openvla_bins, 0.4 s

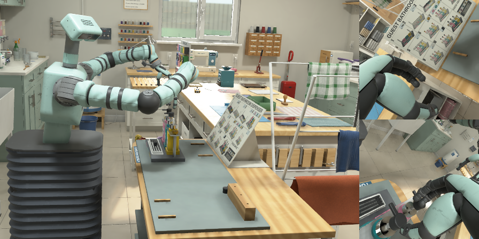R -38 -68 1912, -9 94 32, -50 -33 80, 40, tips 12 13 104, 20 65 105, 6 66 105. L -79 -170 2179, -4 97 24, -98 -8 17, 39, tips 13 -13 104, 20 -65 105, 5 -65 105. Base. Camera 631, 5 -97 -24

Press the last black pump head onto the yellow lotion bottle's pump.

127 127 129 128 128 128 127 128 128 128 128 128 128 128 128 128 127 128 129 128 128 128 126 128 128 128 128 128 128 128 128 128 129 123 128
